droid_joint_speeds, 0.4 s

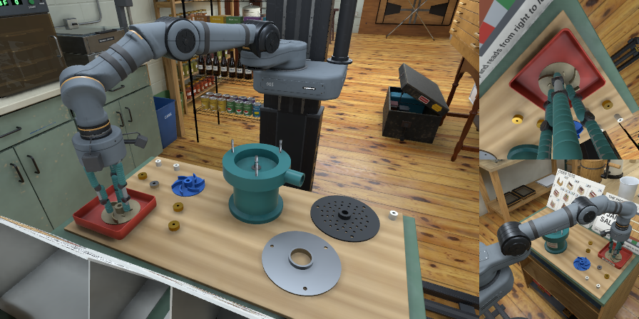R joints 19 4 75 40 -22 77 -45, 679 -254 861, 0 0 -100, 0 -100 0, 34. Torso joints 807. Base. Camera 1078 254 1334, -78 -34 -52, -38 92 -2

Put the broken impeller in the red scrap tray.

[0.00, 0.00, -0.11, 0.07, -0.01, 0.04, -0.01, 0.73, 0.000, 0.000, 0.000, 0.000]
